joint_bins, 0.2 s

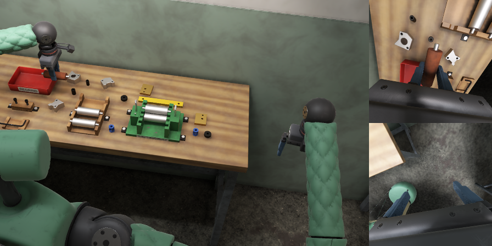R joints -59 84 85 108 96 -116 14, 510 -714 235, 0 0 -100, 0 -100 0, 110. L joints 100 55 -92 109 97 -93 -28, 734 276 116, 0 0 -100, -99 -13 0, 31. Torso joints 547. Base. Camera -305 -482 1228, 64 12 -76, 25 -97 6

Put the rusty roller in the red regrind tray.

128 128 127 128 128 129 128 255 124 138 128 122 123 129 111 0 130 128 128 128
